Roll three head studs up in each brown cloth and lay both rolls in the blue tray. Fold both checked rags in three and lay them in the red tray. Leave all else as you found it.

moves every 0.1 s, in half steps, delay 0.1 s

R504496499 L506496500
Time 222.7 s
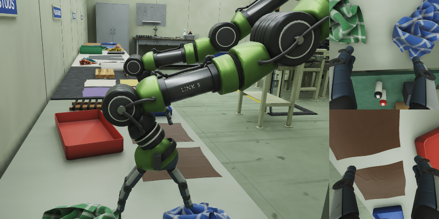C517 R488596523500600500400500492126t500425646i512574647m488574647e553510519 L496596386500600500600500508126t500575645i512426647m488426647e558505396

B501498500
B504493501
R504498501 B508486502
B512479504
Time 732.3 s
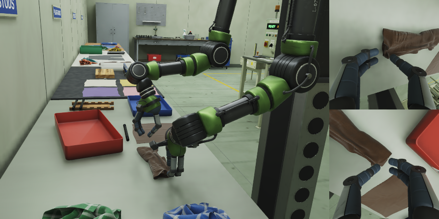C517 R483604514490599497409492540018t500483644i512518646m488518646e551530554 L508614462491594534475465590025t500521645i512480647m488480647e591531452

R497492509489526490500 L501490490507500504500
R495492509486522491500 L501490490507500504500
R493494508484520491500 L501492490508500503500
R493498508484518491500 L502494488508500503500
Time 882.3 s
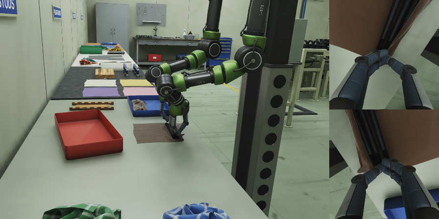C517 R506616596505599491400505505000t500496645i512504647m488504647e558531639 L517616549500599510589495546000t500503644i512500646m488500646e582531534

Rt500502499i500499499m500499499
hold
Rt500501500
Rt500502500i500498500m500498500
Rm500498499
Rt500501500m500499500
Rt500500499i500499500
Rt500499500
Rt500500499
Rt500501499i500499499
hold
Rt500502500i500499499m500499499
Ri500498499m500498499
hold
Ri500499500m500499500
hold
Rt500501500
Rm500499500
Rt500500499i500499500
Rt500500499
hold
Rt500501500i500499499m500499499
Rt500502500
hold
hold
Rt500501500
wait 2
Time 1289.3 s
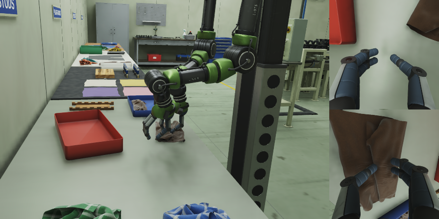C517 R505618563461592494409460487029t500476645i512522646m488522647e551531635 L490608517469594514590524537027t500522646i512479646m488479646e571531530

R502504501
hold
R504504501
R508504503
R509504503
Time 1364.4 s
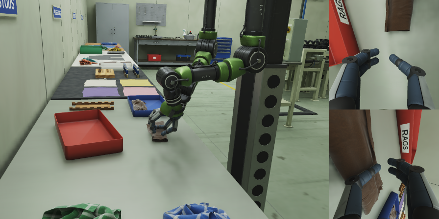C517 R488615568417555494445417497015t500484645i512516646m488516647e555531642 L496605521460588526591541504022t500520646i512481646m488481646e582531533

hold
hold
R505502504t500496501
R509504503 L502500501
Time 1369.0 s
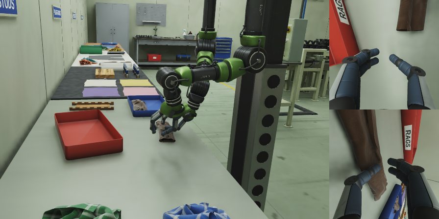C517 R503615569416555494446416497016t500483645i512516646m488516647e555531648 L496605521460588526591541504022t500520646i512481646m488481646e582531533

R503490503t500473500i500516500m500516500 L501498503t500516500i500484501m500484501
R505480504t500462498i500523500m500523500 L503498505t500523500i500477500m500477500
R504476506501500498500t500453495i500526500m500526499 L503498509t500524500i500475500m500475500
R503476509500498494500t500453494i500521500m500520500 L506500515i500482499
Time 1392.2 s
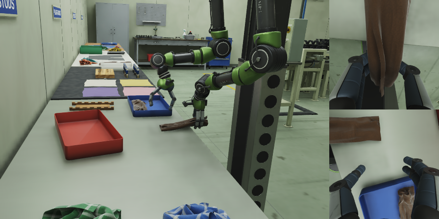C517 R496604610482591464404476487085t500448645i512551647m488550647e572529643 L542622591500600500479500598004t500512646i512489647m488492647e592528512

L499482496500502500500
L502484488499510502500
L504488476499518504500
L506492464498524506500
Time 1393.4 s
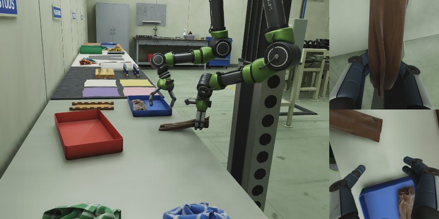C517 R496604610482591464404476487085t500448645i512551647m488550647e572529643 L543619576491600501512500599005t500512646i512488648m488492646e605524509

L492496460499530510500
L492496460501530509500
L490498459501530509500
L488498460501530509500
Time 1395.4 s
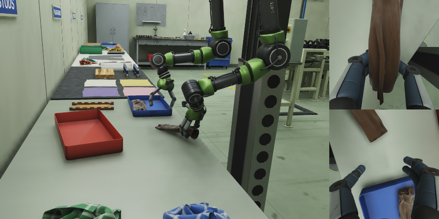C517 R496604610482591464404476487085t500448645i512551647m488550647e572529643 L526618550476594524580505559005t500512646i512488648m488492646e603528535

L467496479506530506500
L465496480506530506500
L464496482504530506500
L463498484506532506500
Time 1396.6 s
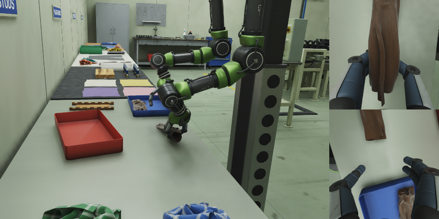C517 R496604610482591464404476487085t500448645i512551647m488550647e572529643 L511618544483589542597508522005t500512646i512488648m488492646e580531532

hold
hold
R504500489
R506500475501498498500
R508502456503496497500
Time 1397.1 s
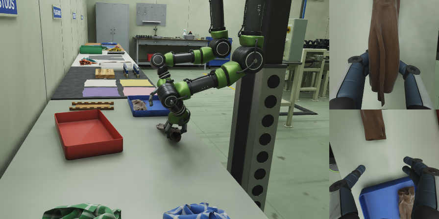C517 R496604609482591464404476487085t500448645i512551647m488550647e572529643 L511618544483589542597509521005t500512646i512488648m488492646e580531532

R511502442504492495500
R512504432504492495500
R512506430504490493500
R512508430503492492500
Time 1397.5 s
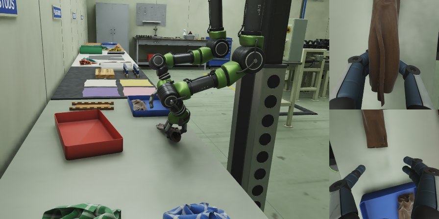C517 R497604602485593465404479484085t500448645i512551647m488550647e569530644 L511618544483589542597509521005t500512646i512488648m488492646e580531532

R514508433503492492500
R513510435503494492500 L502496501
R515510435504494493500
R516512434504494493500
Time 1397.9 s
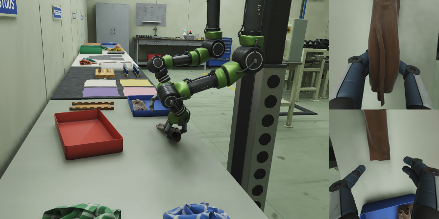C517 R499606591490594467404483480085t500448645i512551647m488550647e562531644 L511618544483589542597509521005t500512646i512488648m488492646e580531532

R516514434504494493500 L502496501
R515516435504496493500
R513516441505496491500 L502496501
R511518447503496491500
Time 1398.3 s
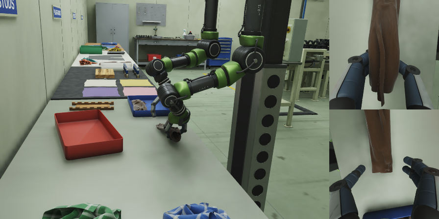C517 R501608581495595469404487476085t500448645i512551647m488550647e556531641 L511618544483589542597509521005t500512646i512488648m488492646e580531532

R511518453503496491500
R509522461503496491500 L502496501
R509524467504496493500
R506528475505496491500
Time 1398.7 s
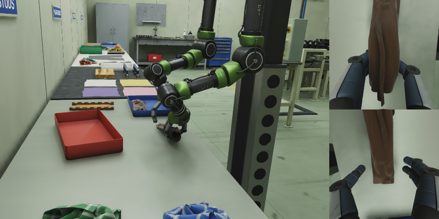C517 R503612572501596472404493474085t500448645i512551647m488550647e548531635 L511618544483589542597509521005t500512646i512488648m488492646e580531532

R505530478505498491500 L502496501
R503528484504498493500
R504526489504498493500 L501494503
R503522492
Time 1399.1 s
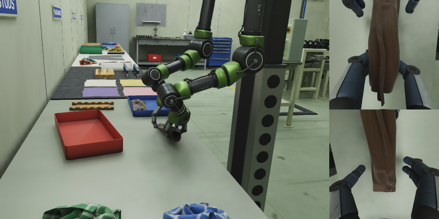C517 R503616569505596474404497473085t500448645i512551647m488550647e545530632 L511618544483589542597509521005t500512646i512488648m488492646e581531532

R504520495
R503514497
R503510499
R502506501
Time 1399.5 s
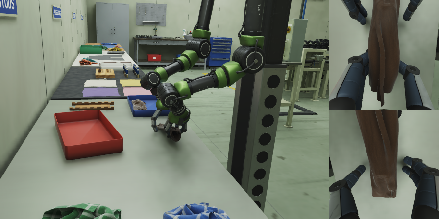C517 R504619568507597475404500472085t500448645i512551647m488550647e542530629 L511617544483589542597509521005t500512646i512488648m488492646e581531532

hold
hold
hold
Rt500505501i500496500m500497500
Rt500513501i500488500m500489500
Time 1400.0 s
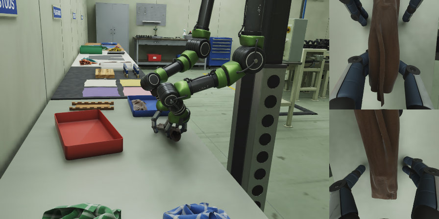C517 R504620568507597475404500472085t500448645i512551647m488550647e541530629 L511617544483589542597509521005t500512646i512488648m488492646e581531532

Ri500488500
Rt500511500i500488500m500489500
Rt500512500i500488500m500488500
Rt500512500i500488500m500488500
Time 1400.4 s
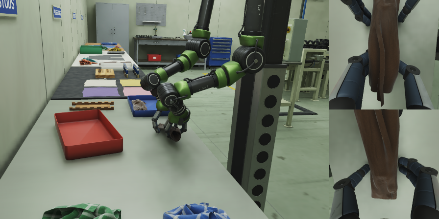C517 R504620568507597475404499472059t500462646i512537647m488539647e541530629 L511617544483589542597509521005t500512646i512488648m488492646e581531532

R502500501t500512500i500488500m500488500
Rt500506500i500495500m500489500
Rt500505500i500495500m500494500
Rt500503499i500499500m500499500
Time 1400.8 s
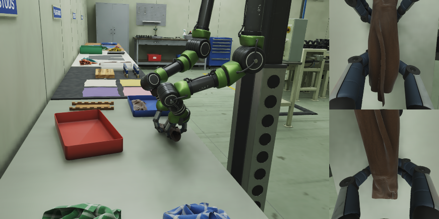C517 R504620568507597475404499472036t500473646i512526647m488528647e542530629 L511617544483589542597509521005t500512646i512488648m488492646e581531532

Rt500511497i500493498m500493498
Rt500517494i500488497m500488497
Rm500488497
Rt500508497i500493498m500493498
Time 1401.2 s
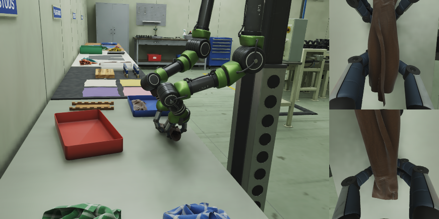C517 R504620568507597475404500472024t500481644i512521646m488523646e541530629 L511617544483589542597509521005t500512646i512488648m488492646e581531532

R500496500t500500501i500498500m500499500
R498496499t500496502i500502501m500503501
Rt500497502
Ri500501501
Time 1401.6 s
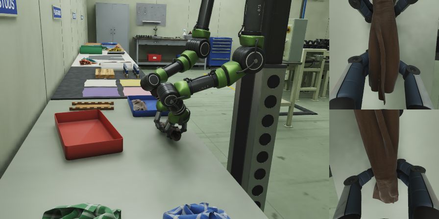C517 R504620568507597475404500472015t500485643i512517645m488518645e541530629 L511617544483589542597508521004t500512646i512488648m488492646e581531532

R499498502m500501501
Rt500500501
hold
R500498500
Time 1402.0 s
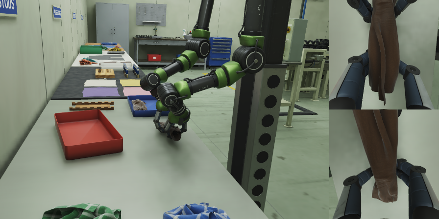C517 R503620568507597475404500472020t500482645i512519646m488521646e541530629 L511617544483589542597508521004t500512646i512488648m488492646e581531532

hold
R500498500
hold
hold
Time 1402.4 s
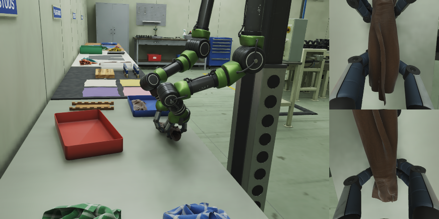C517 R503620568507597475404500472021t500481646i512519646m488521646e541530628 L511617544483589542597509521004t500512646i512488648m488492646e581531532

hold
hold
hold
hold
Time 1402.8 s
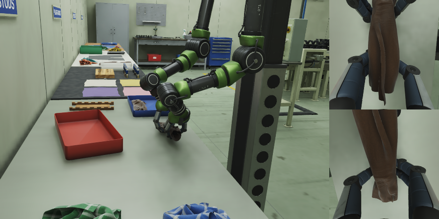C517 R503620568507597475404500472021t500481646i512519647m488521646e541530628 L511617544483589542597509521004t500512646i512488648m488492646e581531532

hold
hold
hold
hold
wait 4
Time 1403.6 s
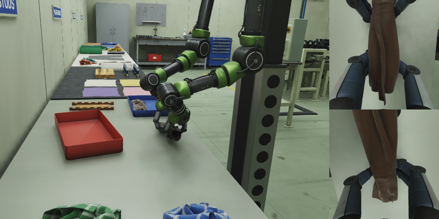C517 R503620568507597475404500472021t500481646i512519647m488521646e541530628 L511617544483589542597509521004t500512646i512488648m488492646e581531532

hold
Rt500503499i500498500m500498500
Rt500506498i500496499m500495499
Rt500510496i500493498m500493498
Rt500510496i500492497m500492497
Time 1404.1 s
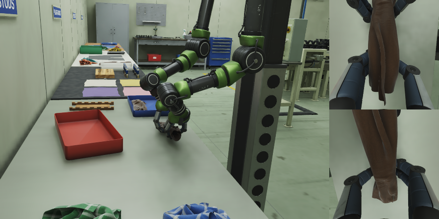C517 R503620568507597475404500472017t500484645i512518646m488519646e541530628 L511617544483589542597508521004t500512646i512488648m488492646e581531532

Ri500493498m500493498
Rt500506498
hold
hold
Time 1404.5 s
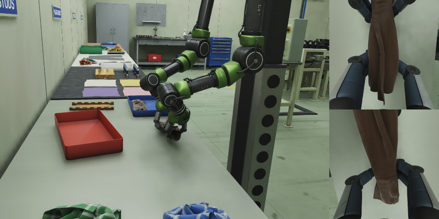C517 R503620568507597475404500472011t500487644i512515646m488516645e541530628 L511617544483589542597509521004t500512646i512488648m488492646e581531532

Rt500507498i500494498
hold
Rm500495499
hold
hold
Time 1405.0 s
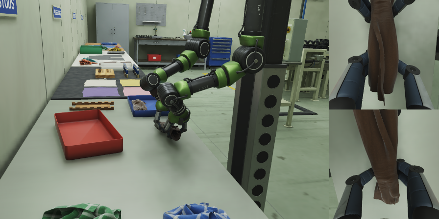C517 R503620568507597475404500472010t500488644i512515646m488516646e541530628 L511617544483589542597509521004t500511646i512488648m488492646e581531532

Rm500494498
Rt500507497
hold
Ri500494498
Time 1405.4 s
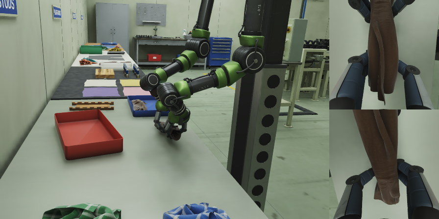C517 R503620568507597475404500472010t500488644i512514646m488515646e541530628 L511617544483589542597508521004t500511646i512488648m488492646e581531532

hold
hold
hold
Rt500506498
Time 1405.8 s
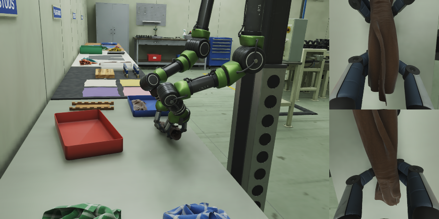C517 R503620568507597475404500472008t500489644i512514646m488515646e541530628 L511617544483589542597508521003t500510646i512489647m488492646e581531532

R501494503
hold
Ri500494498
hold
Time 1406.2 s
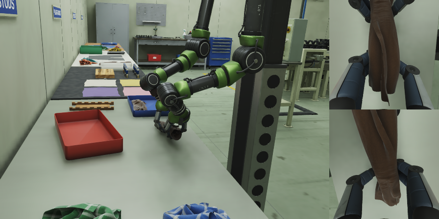C517 R503620568507597475404500472009t500488644i512514646m488515646e541530628 L511617544483589542597508521002t500510646i512490647m488492646e581531532

hold
hold
hold
hold
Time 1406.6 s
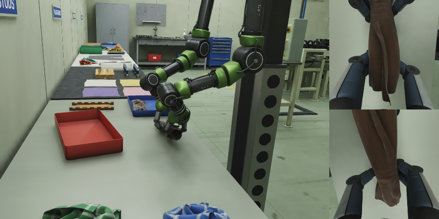C517 R503620568507597475404500472008t500488644i512513646m488515646e541530628 L511617544483589542597508521002t500510646i512490647m488492646e581531532

R502494501
R502490501499500502500 L502496501
R502486501499500504500t500507497 L502494501499500502500
R502482501498500506500 L504494501
R502480501498500506500 L504494501499500504500
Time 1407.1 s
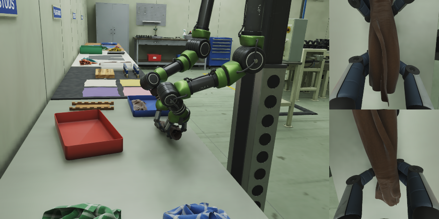C517 R503619568506597475404499472009t500488644i512514646m488515646e541530629 L511617544483589542597509521001t500510646i512491647m488492646e581531533

R503480503498500506500t500508497i500493498m500494498 L504492501
R503476503498500506500t500510496i500491497m500492497 L502492501501500504500
R501476503498500506500t500512495i500489496m500490497 L502492501
R502478501498500506500t500514494i500487495m500488496 L502494501
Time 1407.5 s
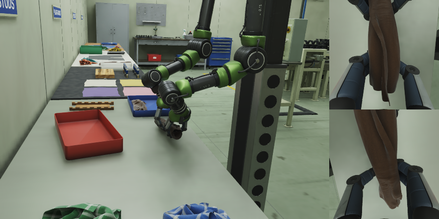C517 R503617568503597474404496472007t500490644i512514646m488514645e544530631 L511616544481589542597511521001t500510646i512491647m488492646e582531533

R502484501t500515492i500486494m500487495 L502494501499502502500
R502488501497500503500t500515492i500485494m500488495
Rt500513494i500487495m500490496
Rt500511495i500490496m500492497
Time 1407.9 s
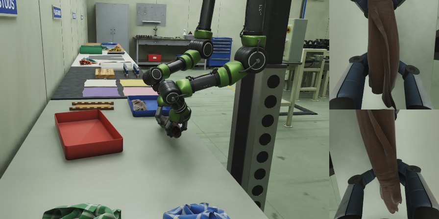C517 R503615568501596473404493472000t500494642i512508645m488509644e545531632 L511615544481589542597511521001t500510646i512492647m488492646e583531533

Rt500510496i500491497
Rt500509496i500492497m500493498
Rt500508497i500493497m500494498
Rt500506498i500494498m500495499
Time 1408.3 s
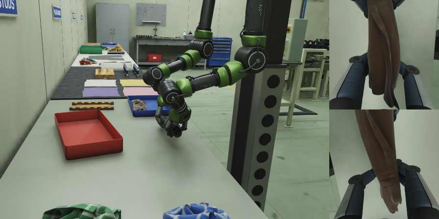C517 R503615568501596473404493472000t500494643i512509645m488509645e546531633 L511615544481589542597512521001t500510646i512492646m488492646e583531533

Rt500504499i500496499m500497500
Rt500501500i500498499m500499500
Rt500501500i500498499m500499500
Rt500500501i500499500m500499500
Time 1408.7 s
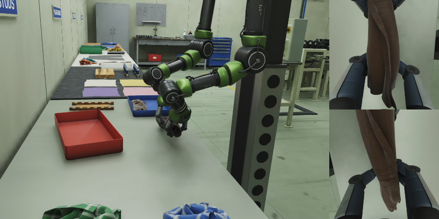C517 R503615568501596473404493472000t500493644i512510646m488510646e546531633 L511615544481589542597512521001t500510646i512492646m488492646e583531533

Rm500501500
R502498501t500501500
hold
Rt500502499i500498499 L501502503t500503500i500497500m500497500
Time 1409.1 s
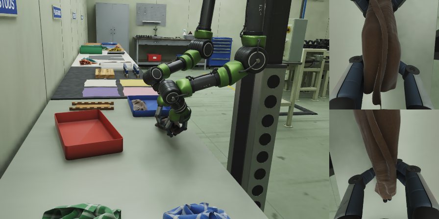C517 R503615567501596473404493472006t500489646i512511647m488514647e546531633 L511615544481589542597512521000t500510646i512492646m488492646e583531533

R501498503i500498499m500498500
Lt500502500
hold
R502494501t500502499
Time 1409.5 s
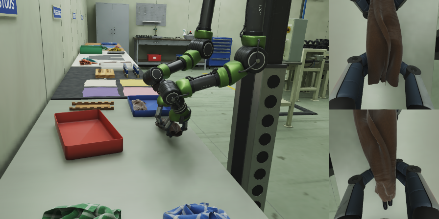C517 R503615568501596473404493472007t500488646i512512647m488513647e546531633 L511616544481589542597512521006t500512646i512489646m488490646e583531533

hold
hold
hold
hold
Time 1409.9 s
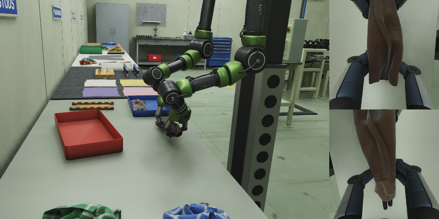C517 R503615567501596473404493472008t500487646i512513647m488513647e546531633 L511616544481589542597512521006t500512646i512489647m488489647e583531533

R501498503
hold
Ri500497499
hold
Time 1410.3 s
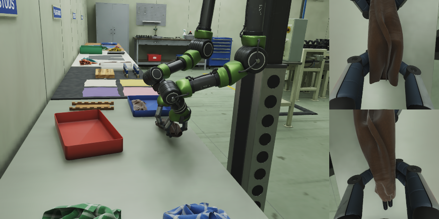C517 R503615568501596473404493472009t500487646i512513647m488513647e546531633 L511616544481589542597512521006t500512646i512489647m488489647e583531533

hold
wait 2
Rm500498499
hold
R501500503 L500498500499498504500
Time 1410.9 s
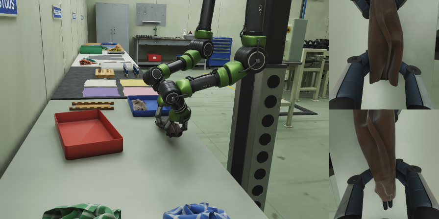C517 R503615568501596473404493472009t500487646i512513647m488514647e546531633 L511616544481589542597512521006t500512646i512489647m488489647e583531533

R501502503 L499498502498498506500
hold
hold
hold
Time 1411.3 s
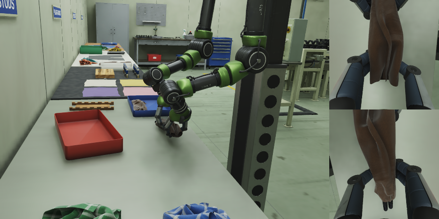C517 R503615568501596473404493472009t500487646i512513648m488514647e546531632 L511615544478588541597514521006t500512646i512489647m488489647e584531533

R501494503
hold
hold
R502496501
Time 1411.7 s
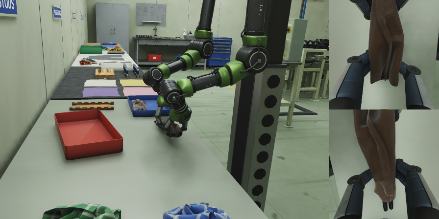C517 R503615568501596473404493472009t500487646i512513648m488514647e546531633 L511615544478588541597514521006t500512646i512489647m488489647e584531533

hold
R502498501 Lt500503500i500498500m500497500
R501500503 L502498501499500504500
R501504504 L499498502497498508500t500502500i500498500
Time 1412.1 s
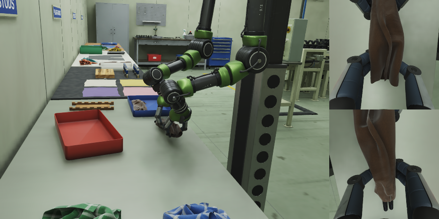C517 R503615568501596473404493472010t500487646i512514648m488514647e546531633 L510615544478588541597514521009t500514646i512488647m488487646e584531533

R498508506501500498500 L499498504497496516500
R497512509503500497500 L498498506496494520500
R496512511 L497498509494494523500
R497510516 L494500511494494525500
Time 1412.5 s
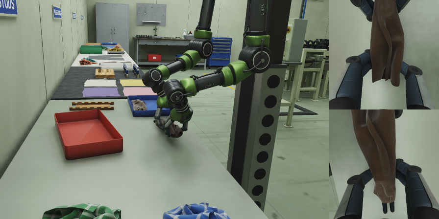C517 R502617568502596473404494472010t500487646i512514648m488514647e545531632 L510615544471587539595522523011t500515646i512487647m488486647e587531534

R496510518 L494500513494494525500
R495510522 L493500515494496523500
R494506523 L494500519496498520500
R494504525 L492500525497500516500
